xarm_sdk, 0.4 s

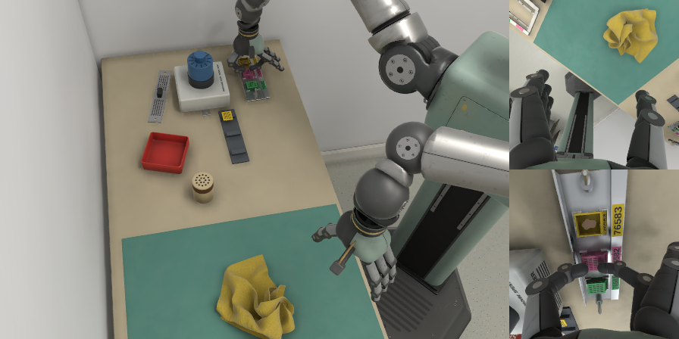R 34 -733 23, -2 1 -100, -81 58 2, 12, tips 0 -17 129, 23 102 130, 0 12 130, -23 103 129. L 479 -80 274, 0 0 -100, 0 -100 0, 126, tips 0 76 145, 23 -74 147, 0 -74 147, -23 -74 147. Base. Camera 909 22 1101, -45 -36 -81, -67 74 4
right.set_servo_cartesian([33.9, -733.2, 23.3, 178.7, 0.0, -125.7])
right.set_gripper_position(79)
right.move_thumb(0.0, -17.2, 129.0)
right.move_index(23.0, 101.8, 129.9)
right.move_middle(0.0, 12.2, 130.5)
right.move_ring(-23.0, 103.0, 128.7)
left.set_servo_cartesian([478.6, -79.7, 274.5, -179.9, 0.1, 0.0])
left.set_gripper_position(850)
left.move_thumb(0.0, 75.7, 144.9)
left.move_index(23.0, -74.0, 146.6)
left.move_middle(0.0, -74.0, 146.6)
left.move_ring(-23.0, -74.0, 146.6)
base.move(0.0, 0.0, 0.0)

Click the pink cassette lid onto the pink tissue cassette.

right.set_servo_cartesian([34.1, -732.7, 9.2, 178.7, 0.0, -125.7])
right.set_gripper_position(48)
right.move_thumb(0.0, -14.0, 127.9)
right.move_index(23.0, 100.6, 131.0)
right.move_middle(0.0, 9.2, 128.7)
right.move_ring(-23.0, 101.1, 130.6)
left.set_servo_cartesian([478.7, -79.5, 274.4, -179.9, 0.2, 0.0])
